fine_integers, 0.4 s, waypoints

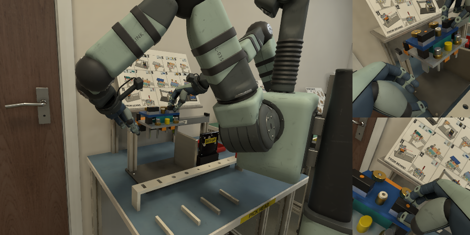R 390 69 279, 31 25 -92, 92 -34 22, 9, tips 15 30 103, 22 52 105, 6 52 105, -9 36 47. L 376 266 235, -29 -49 -82, -87 50 1, 24, tips 12 -21 104, 19 -58 105, 5 -58 105, -8 -34 55. Base. Camera -64 651 401, 59 -78 -21, -79 -61 5
39025,6940,27919,-24723,-17906,-6364,940,1473,2965,10323,2202,5174,10543,625,5156,10530,-866,3594,4711,37584,26634,23507,12900,-22341,3993,2395,1241,-2112,10409,1948,-5776,10515,515,-5757,10519,-842,-3389,5507,0,0,0

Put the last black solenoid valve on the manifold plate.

39073,6959,27974,-24735,-17908,-6332,951,1475,2855,10327,2195,5283,10545,677,5231,10552,-863,3559,4783,37589,26634,23487,12899,-22341,3994,2392,1281,-2090,10404,1910,-5737,10512,601,-5756,10538,-843,-3389,5506,-4,5,2
